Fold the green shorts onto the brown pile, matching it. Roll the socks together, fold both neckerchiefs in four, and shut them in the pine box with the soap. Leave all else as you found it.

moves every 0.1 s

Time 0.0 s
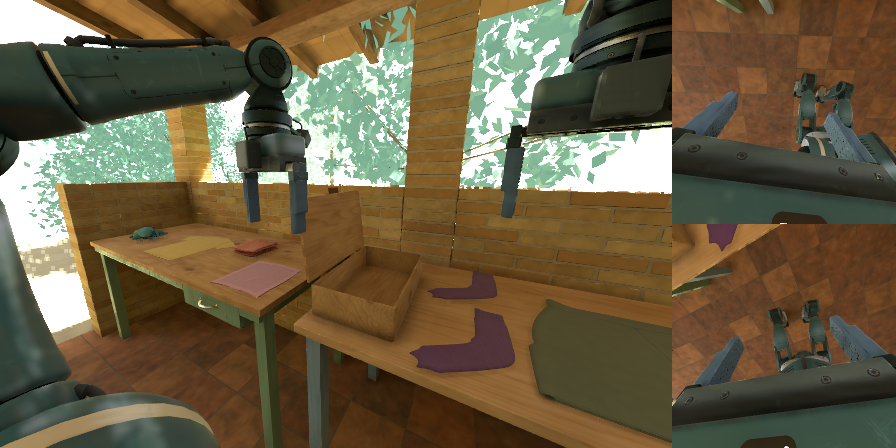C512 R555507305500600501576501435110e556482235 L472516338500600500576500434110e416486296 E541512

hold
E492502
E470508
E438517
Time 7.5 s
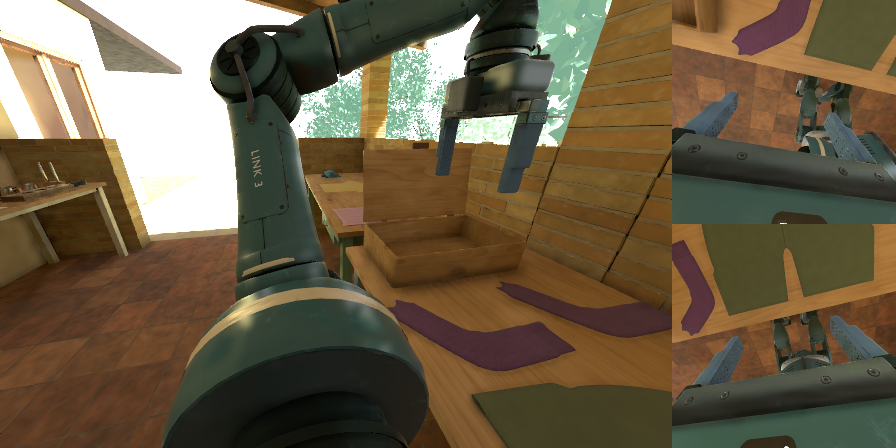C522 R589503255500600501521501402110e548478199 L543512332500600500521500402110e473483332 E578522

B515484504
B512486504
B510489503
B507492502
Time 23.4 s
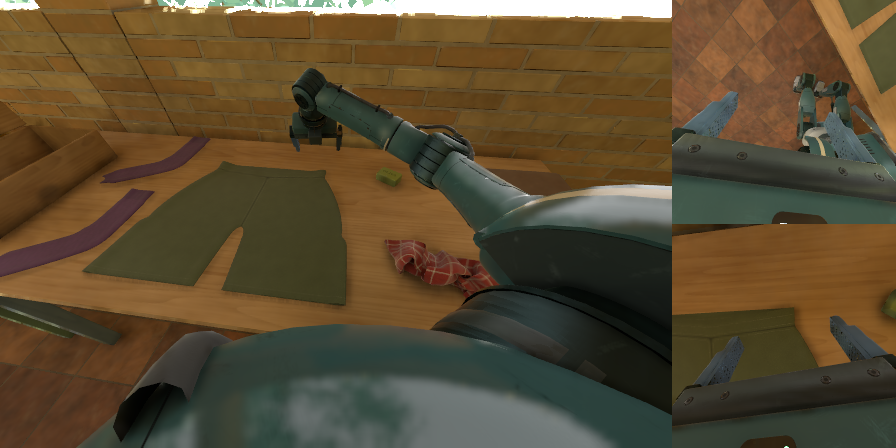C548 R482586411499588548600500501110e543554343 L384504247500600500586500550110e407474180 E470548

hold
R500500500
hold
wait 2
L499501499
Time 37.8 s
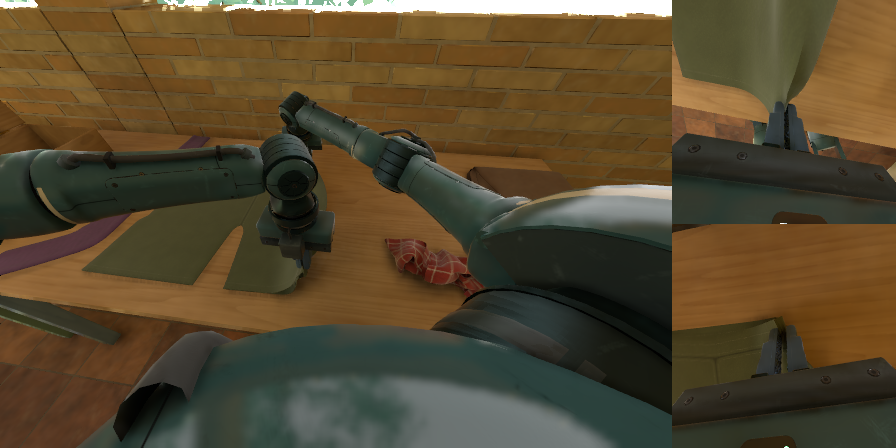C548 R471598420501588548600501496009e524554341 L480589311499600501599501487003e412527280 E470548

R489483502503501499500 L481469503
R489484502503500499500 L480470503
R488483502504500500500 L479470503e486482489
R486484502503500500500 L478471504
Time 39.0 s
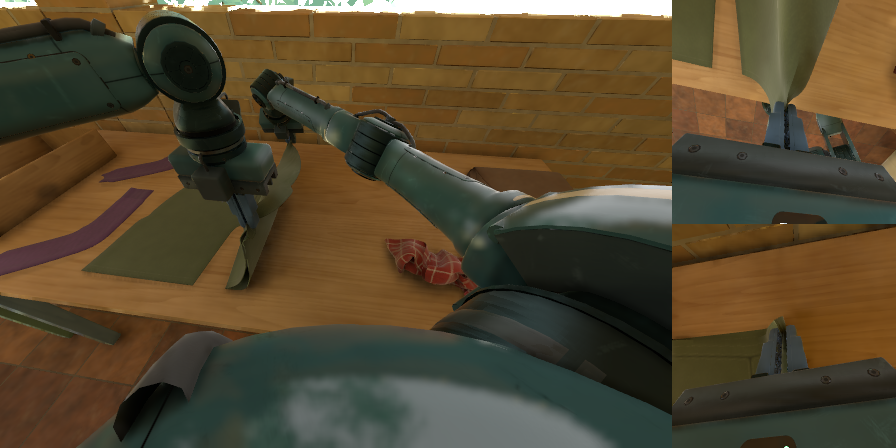C548 R459585421502583555600500496008e512545338 L462565314500600500599500487003e401516271 E470548

hold
hold
hold
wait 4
R501500500 B501501500
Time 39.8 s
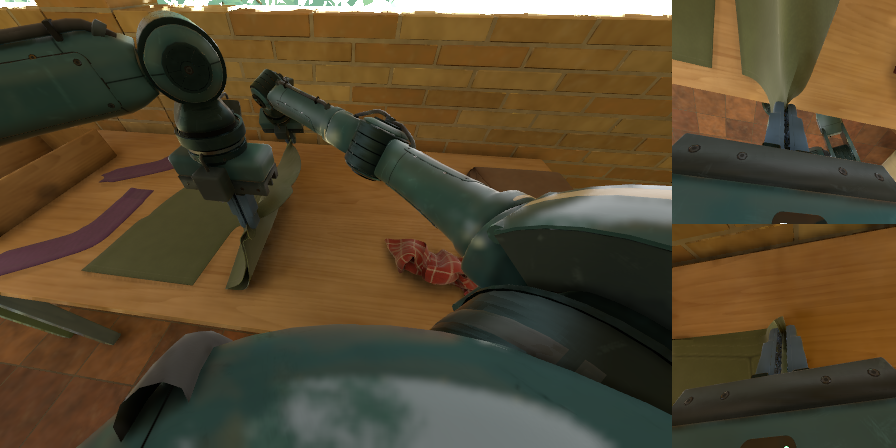C548 R459585421502583555600500496008e512546338 L462565314500600500599500487003e401516271 E470548

R503500500 B501502500
R504500500 L500500500500500499500 B502503500
R506500499 B504505500
R508500499 B505507500
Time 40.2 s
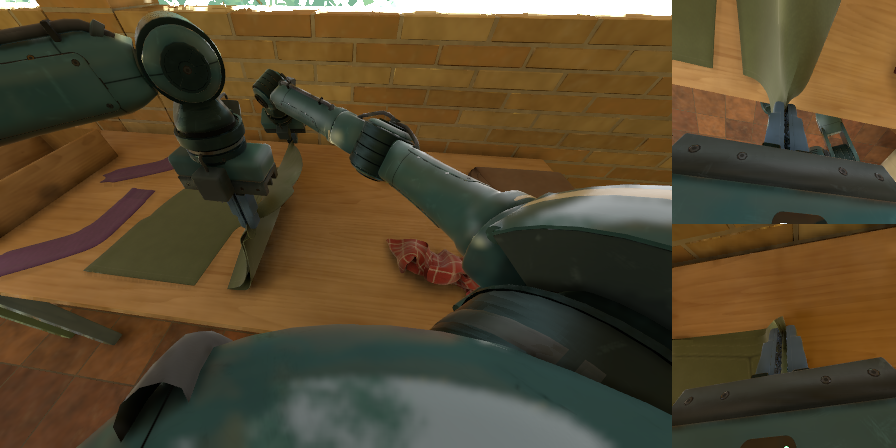C548 R461585421502583556600500496008e515547339 L462565314500600500599500487003e400516271 E470548

R510501499 B506508500
R511501498 B507508500
R513500499e518502505 B508509500
R514501499 B508511500
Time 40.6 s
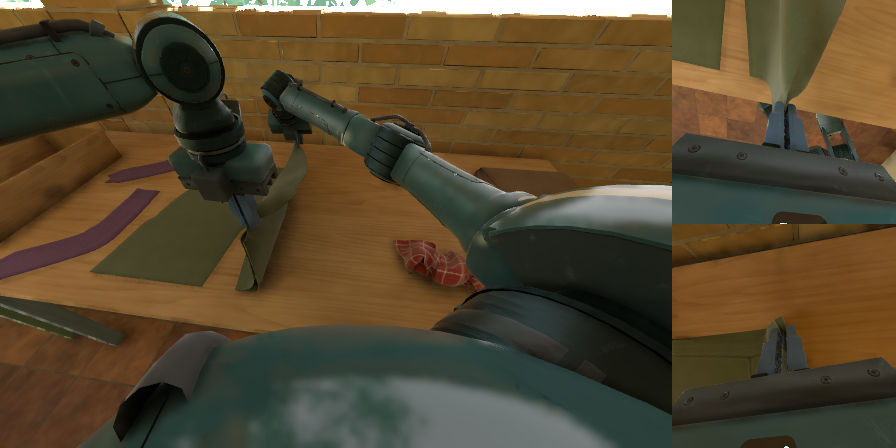C548 R466586420502583556600500496008e522549341 L462565314500600500599500487003e400516271 E470548

R514500498 B508512500
R515500497 B509512500
R516500498 B510513501
R517501498 B510513501
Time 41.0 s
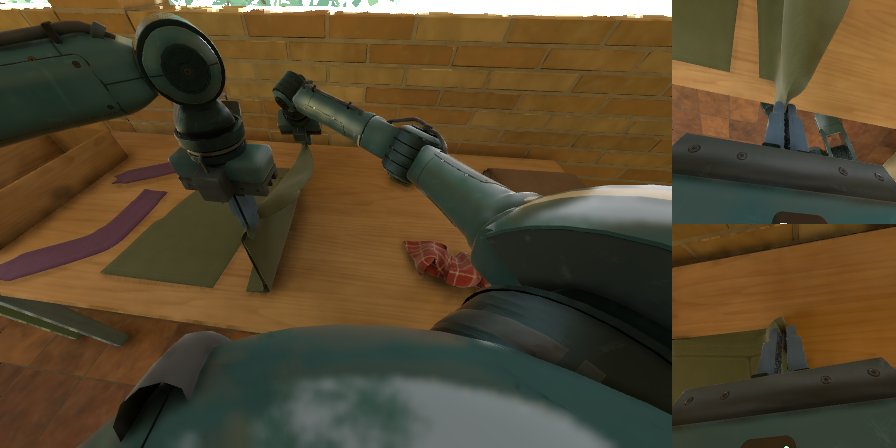C548 R473585420502583556600500496008e530551343 L462565314500600500599500487003e400517271 E470548

R516501498 B510513500
R517499498 B510513500
R517500498 B509513500
R515501498 B509512500
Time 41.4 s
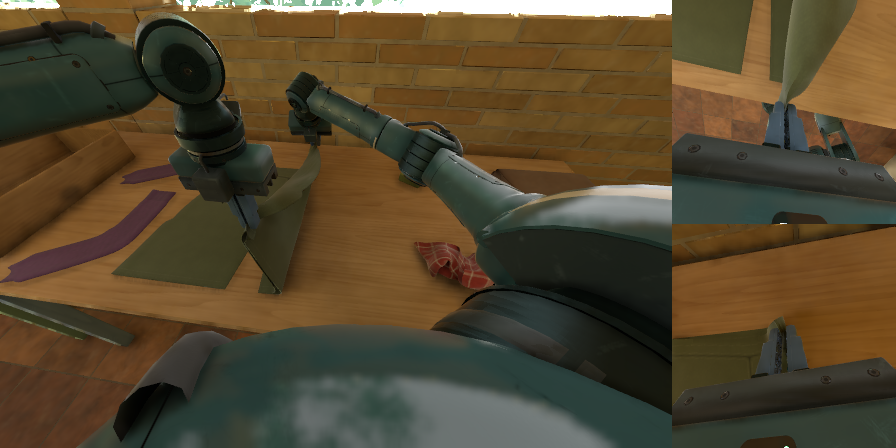C548 R480586419502583556600500496008e538553343 L462565314500600500599500487003e400516271 E470548

R514500498 B509511500
R513500499 B508510500
R512501499 B507510500
R511500498 B506509500
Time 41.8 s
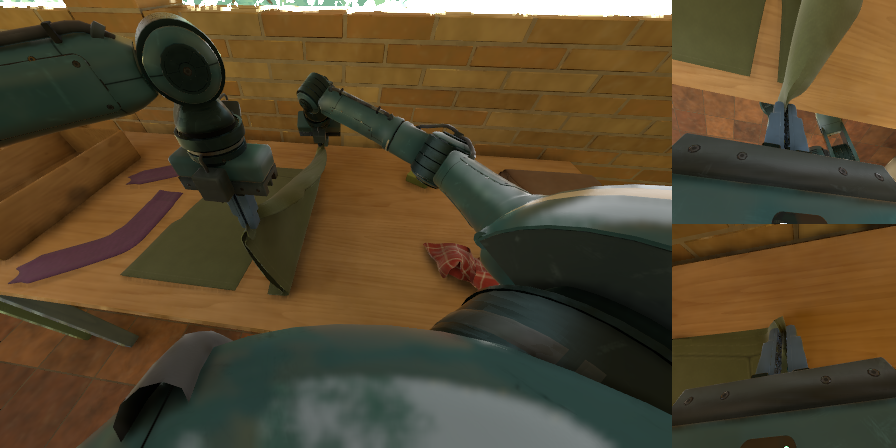C548 R485586418502583556600500496008e544554343 L462565314500600500599500487003e400516271 E470548

R510499499 B506507500
R507500500 B505506500
R506500500 B503505500
R504500499 B502503500
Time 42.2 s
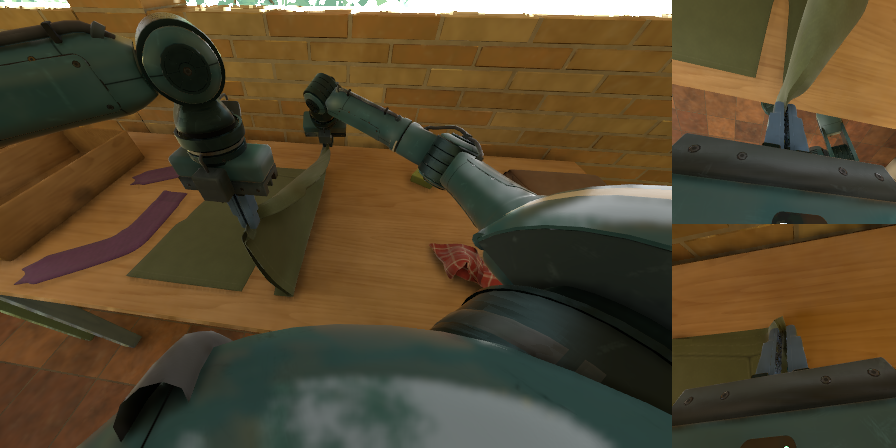C548 R489586418502583556600500496008e547554343 L462565314500600500599500487003e400516271 E470548

hold
hold
hold
hold
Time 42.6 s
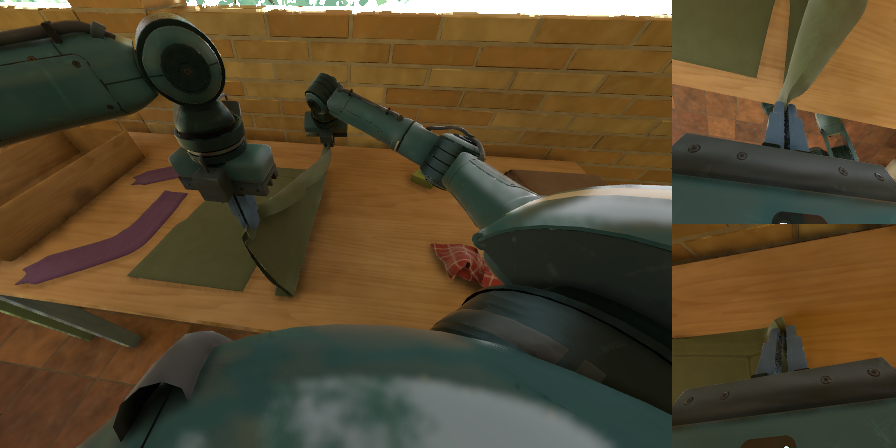C548 R489586418502583556600500496008e548554343 L462565314500600500599500487003e400516271 E470548

hold
hold
hold
B502503500
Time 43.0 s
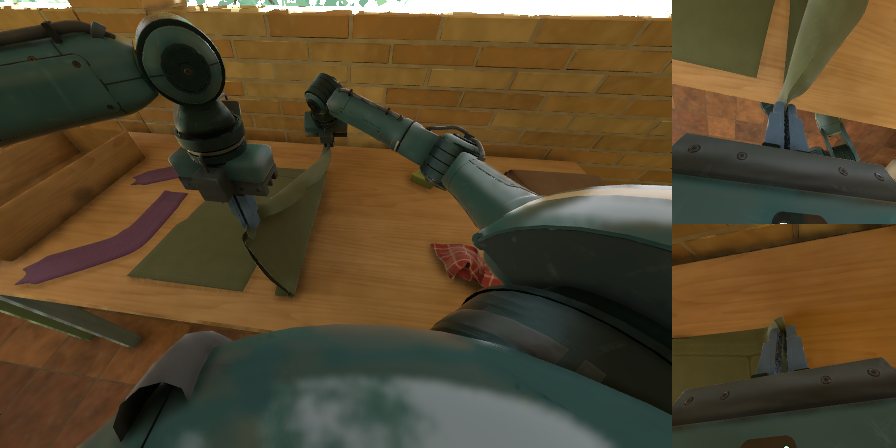C548 R489586418502583556600500496008e548554343 L462565314500600500599500487003e400516271 E470548

B507508500
B512515500
B518521500
B522527500
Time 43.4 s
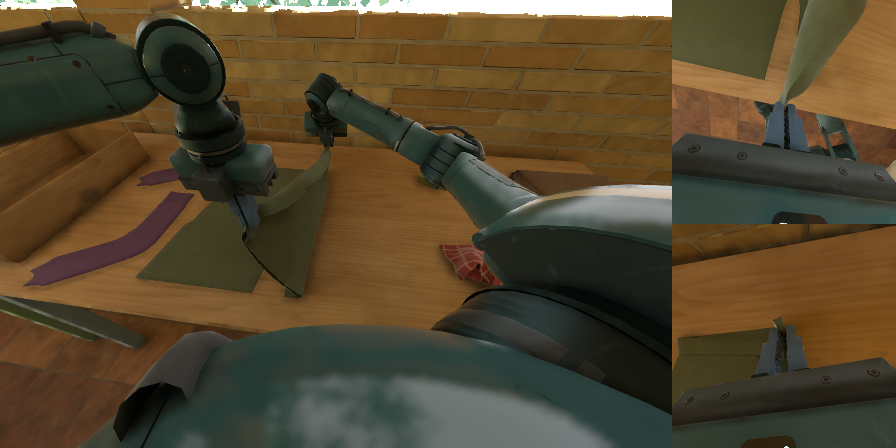C548 R489586418502583556600500496008e548554343 L462565314500600500599500487003e400516271 E470548

B526531500
B528533500
B529534500
B528534500
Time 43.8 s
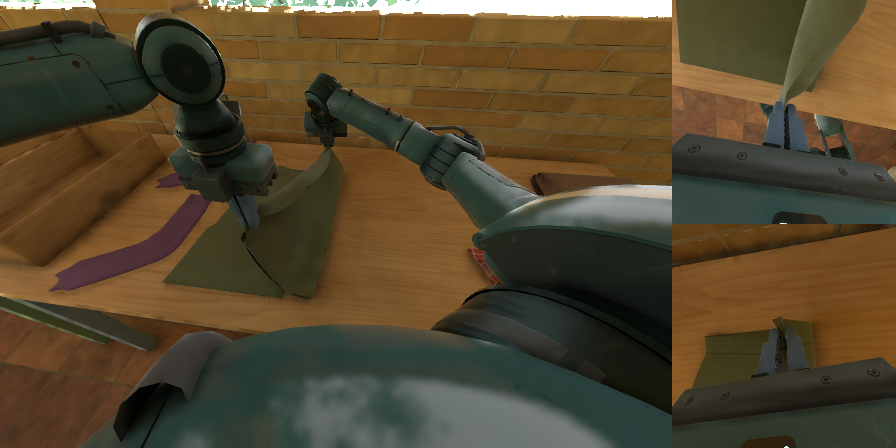C548 R489586418502583556600500496008e548554343 L462565314500600500599500487003e400516271 E470548

B527533500
B525530500
B521526500
B517520500
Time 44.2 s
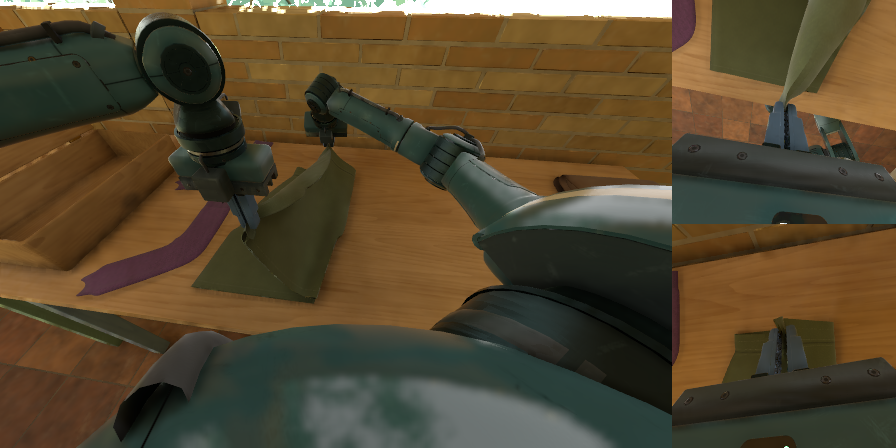C548 R489586418502583556600500496008e548554343 L462565314501600500599499487003e401516271 E470548

B512514500
B506507500
hold
hold
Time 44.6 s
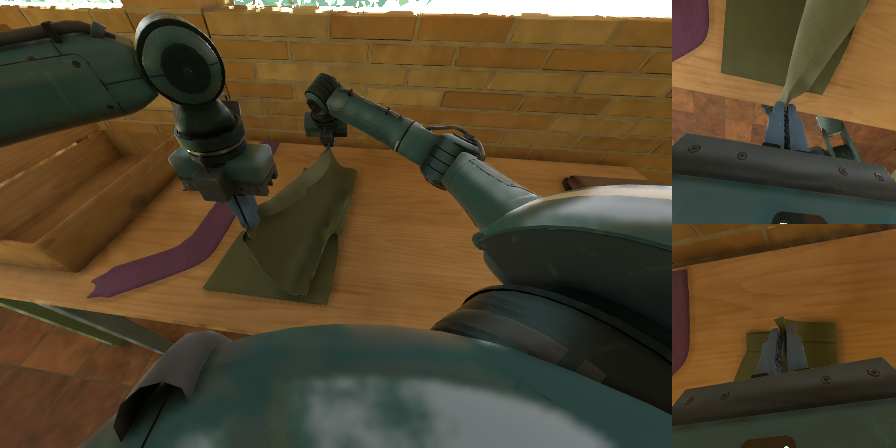C548 R489586418502583556600500496008e548554343 L462565314501600500599499487003e401517271 E470548

hold
hold
hold
hold
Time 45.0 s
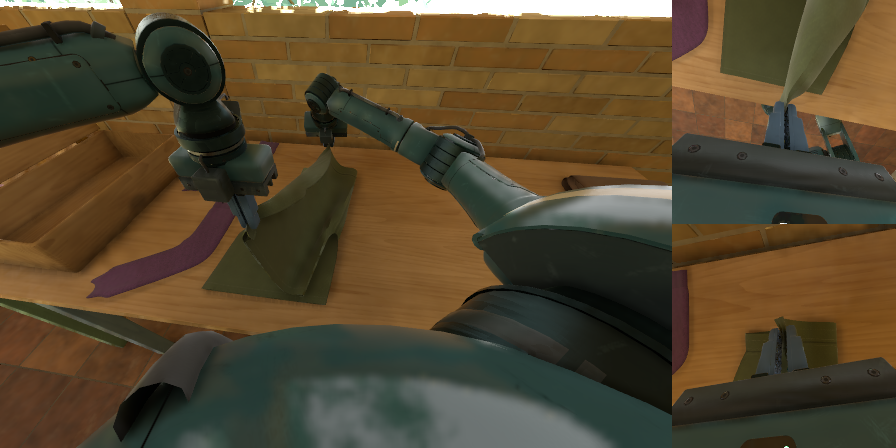C548 R489586418502583556600500496008e548554343 L462565314500600500599500487003e400516271 E470548

hold
hold
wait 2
R502498499 L503497499
R505496498 L507493498
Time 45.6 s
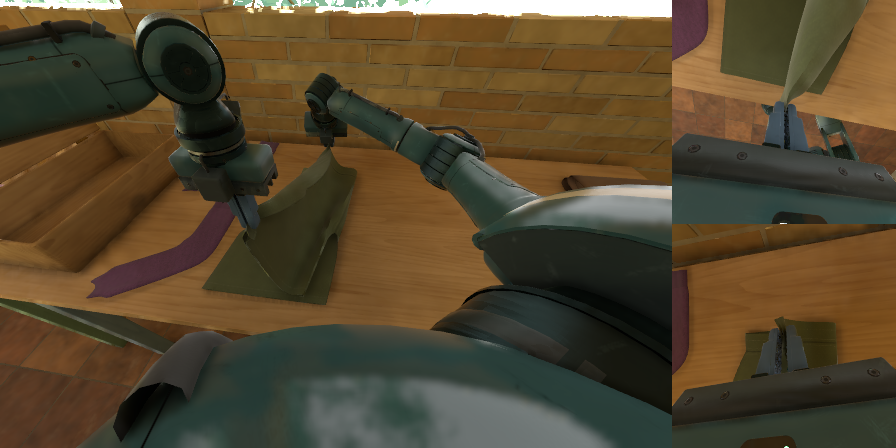C548 R490585417502583556600500496008e548554343 L462565314500600500599500487003e401516271 E470548

R509494497 L512488497
R512493496 L516485496
R514492496 L520483495
R516492496 L522483495
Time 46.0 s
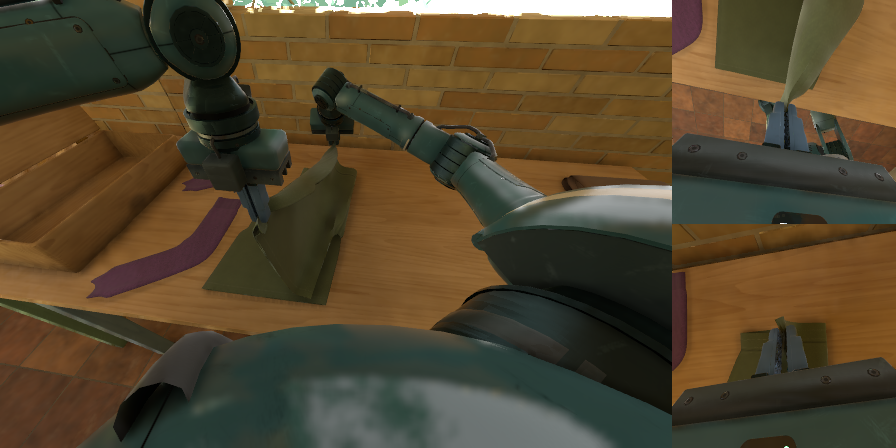C548 R494582416502583556600500496008e553554343 L469559313500600500599500487003e405513273 E470548

R516493496 L524485495
R517494497 L526487495
R518495497 L530490495
R519496497 L533492496
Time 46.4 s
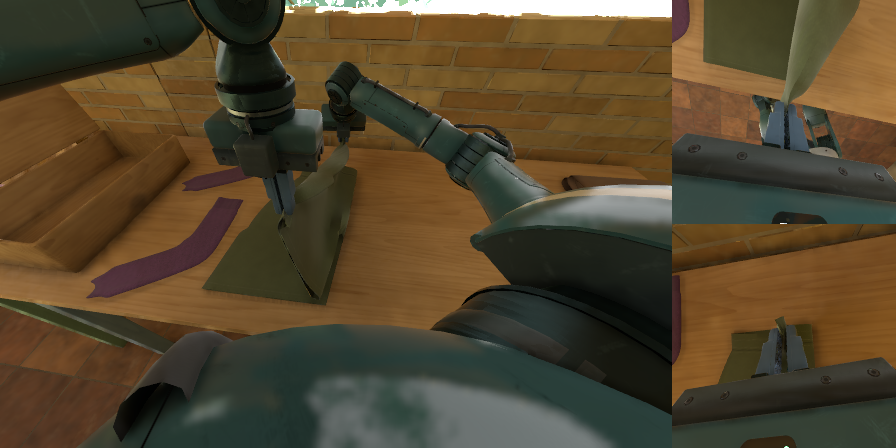C548 R502580415502583556600500496008e560553341 L480554311500600500599500487003e414509276 E470548

R517497498 L532493496
R514498498 L527496496
R507501499 L513504498
R500504500 L499512500e498502500
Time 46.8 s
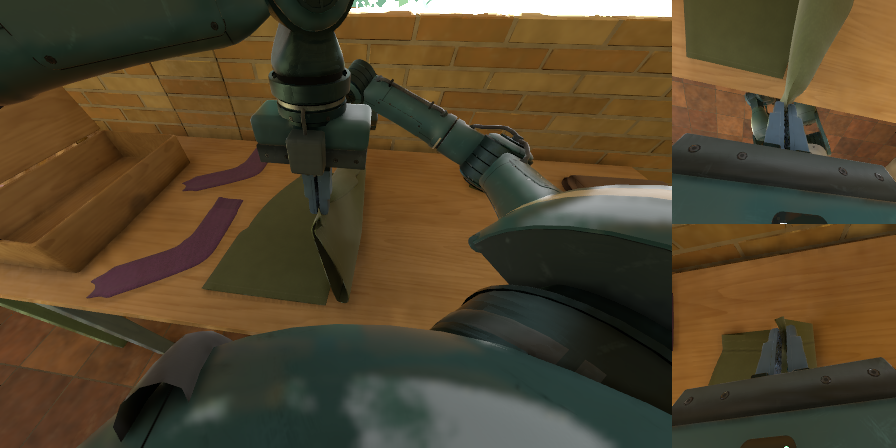C548 R507579414502583556600500496008e565553340 L491553309500600500599500487003e422508279 E470548

R493506501 L488520502
R490508501 L482525502500500499500
R490508502 L480525502499500497500
R490508502 L480521503499500496500
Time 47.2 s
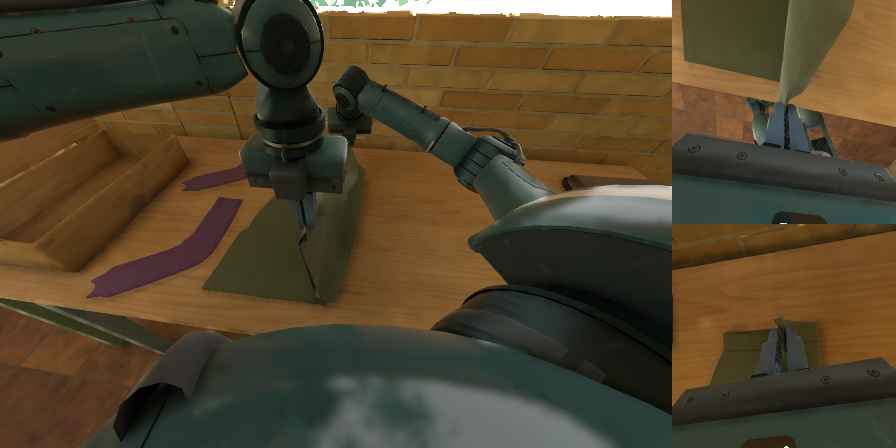C548 R504582414502583556600500496008e562554341 L484562310502600500599498487003e415513278 E470548

R489506501 L481517503500500496500
R490505501 L482513502500500496500
R492504501 L485509502
R494503501 L489506502499500498500
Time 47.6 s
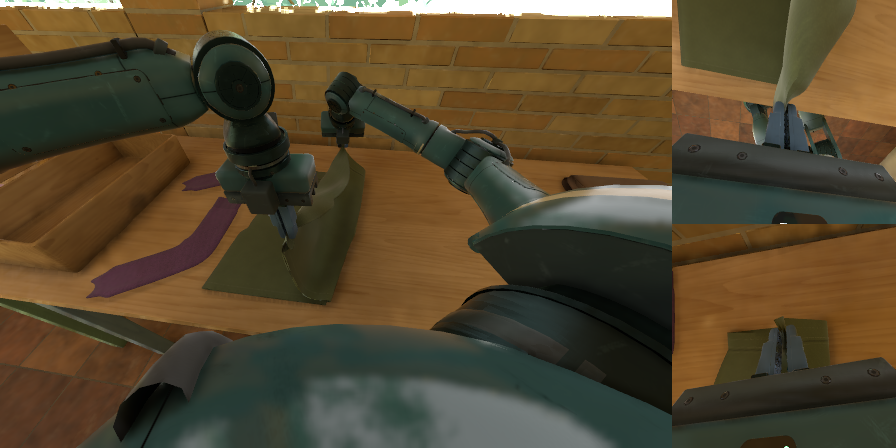C548 R500584415502583556600500496008e559555341 L477568311508600499599492487003e407518276 E470548

L495503500
hold
hold
hold
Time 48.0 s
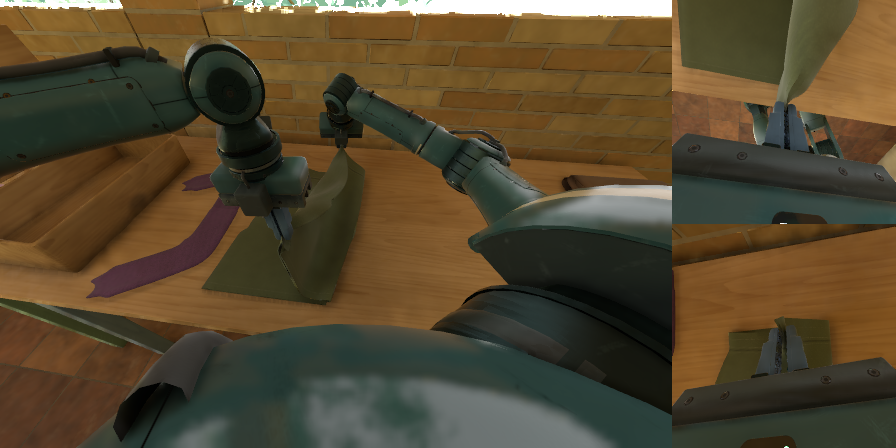C548 R499585415502583556600500496008e558556341 L475569311509600498599491487003e405519275 E470548

hold
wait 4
R498501501 L496503501500500499500
R495502501 L492506501500500498500
R491504501 L486510501500500496500
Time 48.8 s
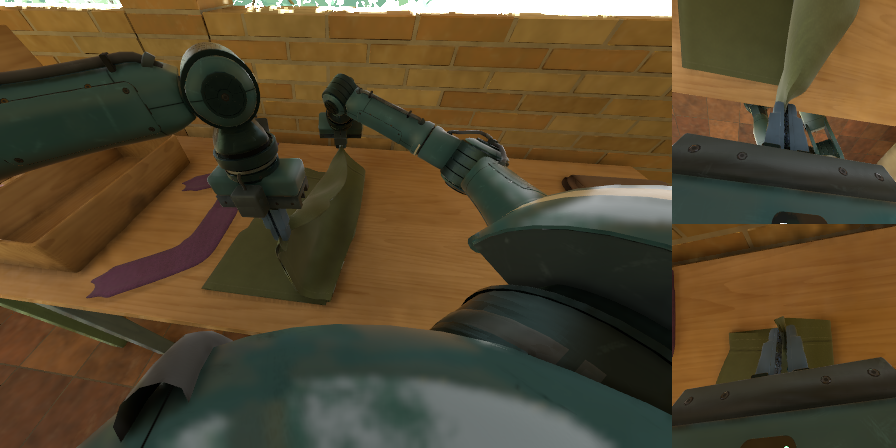C548 R498585415502583556600500496008e557556341 L474570312510600499599490487003e404520274 E470548

R490506501 L482513501499500495500
R488508502 L478516502499500494500
R487509502 L477518502499500494500
R486509502 L476519502499500493500
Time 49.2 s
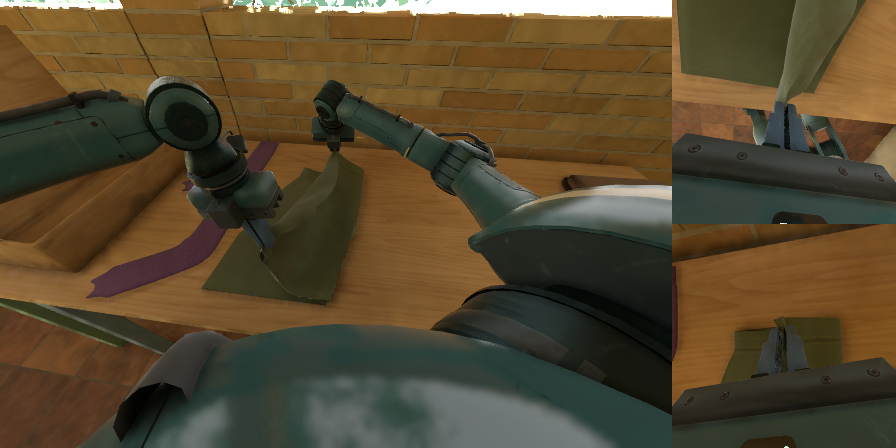C548 R493589416502583556600500496008e553557342 L465577312518598497597482487003e395527269 E470548

R486509502 L476519502499500493500
R487510502 L476520502499499493500e481517483
R487510502501500500500 L477520502499499493500e483514483
R487511501 L477521502499500493500
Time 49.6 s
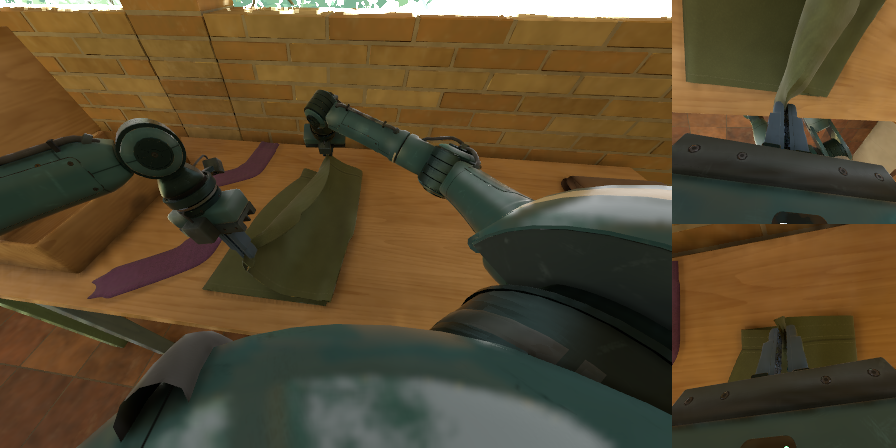C548 R488593416502583556600500496008e547559342 L455586313529596496595471488003e387535262 E470548

R488513501 L477521502499500493500
R488511501501500500500 L477520503499500493500
R488513501e489500500 L477521502499500492500
R487513501e487500500 L479522502499500493500
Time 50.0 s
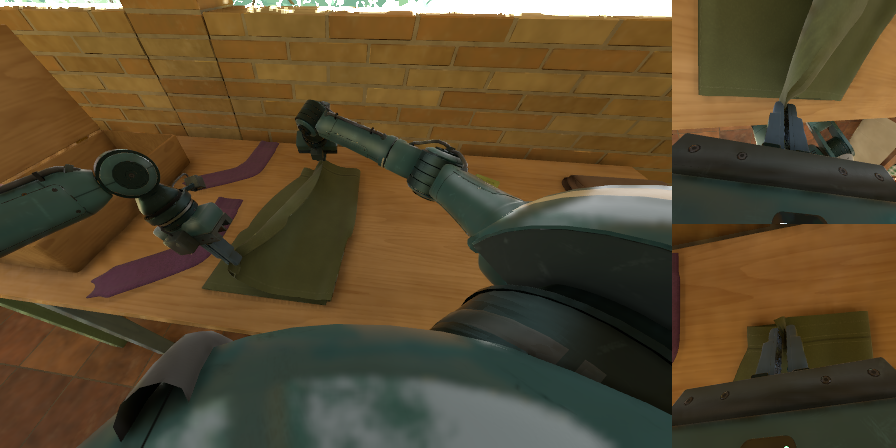C548 R482598417503582557600500495008e542560342 L445594314539592495591460488003e382543255 E470548

R488513502501501499500 L479523502499500493500
R488514501501501498500 L480523503499500493500
R488515501500501497500 L480523502499500494500
R489513501500502497500 L482522502499500495500
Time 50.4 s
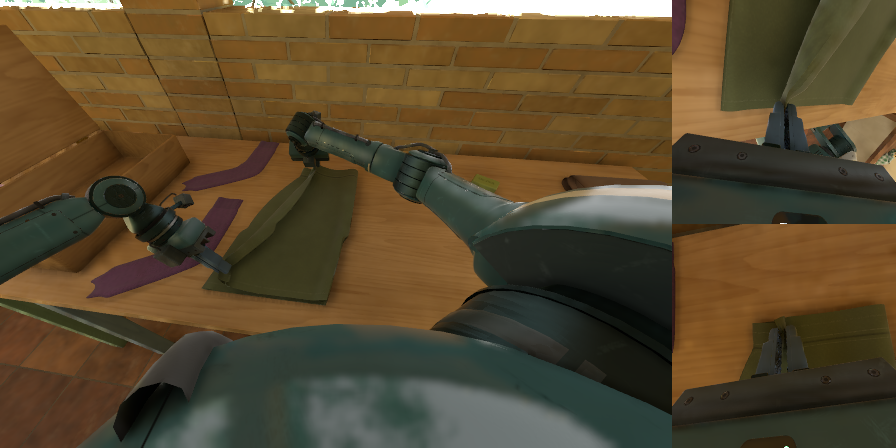C548 R477605417506582557600497494008e534561341 L437604315549587493586451489003e380550250 E470548

R491511501500502498500 L485519501500500495500
R494509501501501498500 L489514501500500496500
R496507501 L492510501
R497504500 L496506500499500499500
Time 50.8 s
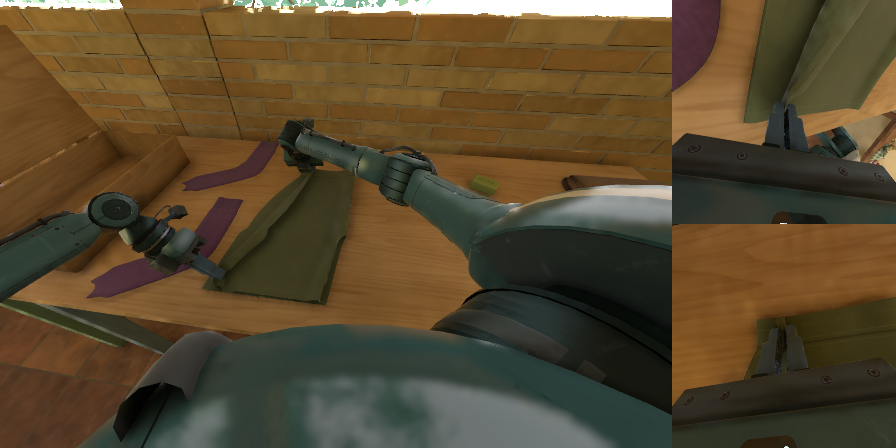C548 R474609417509581557600494492008e528561339 L432611316554584493583446489003e380555248 E470548

R499501500500501500500
hold
R501499500500500500500
hold
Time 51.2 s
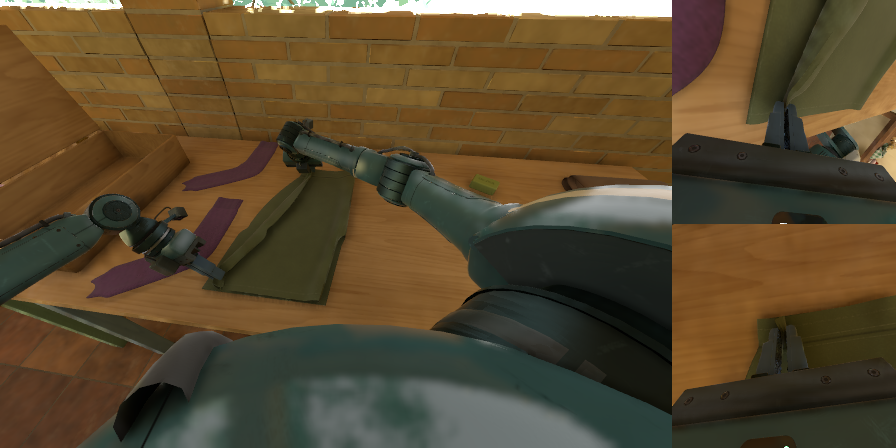C548 R474609417509582557599494491008e528561339 L431611316554584493583445489003e380555248 E470548

hold
hold
R498500501500500500505 L498499500500500500510
R497500501500500500512 L497498500500500500513
